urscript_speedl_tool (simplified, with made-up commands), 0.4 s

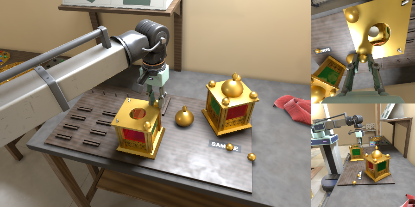R -25 486 547, 0 100 0, -89 0 45, 24. Camera 659, -4 67 74, 100 6 0

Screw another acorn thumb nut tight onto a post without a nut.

speedl(in_tool([0.000, 0.000, 0.000, 0.00, 0.00, 0.00]), a=5)
rq_move(165)
